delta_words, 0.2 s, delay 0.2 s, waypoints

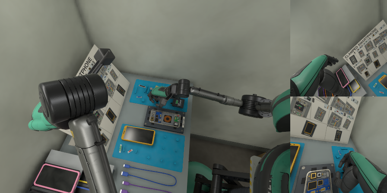R 46 726 427, -12 98 -14, -70 1 71, 5, tips 18 33 107, 18 61 108, 6 44 74, -10 40 66, -22 39 60. L -181 364 161, 0 100 0, 94 0 -35, 96, tips 15 12 123, 21 -106 124, 4 -106 125, -13 -107 122, -28 -104 102. Base. Camera 1617, -1 84 55, 100 1 0

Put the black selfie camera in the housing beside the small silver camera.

R right 17 down 8 away 34 tipnear 8 cw 25 tipleft 3 close 1t500501501i500500500m500500499l500500500 L right 0 tipaway 0 B500500500
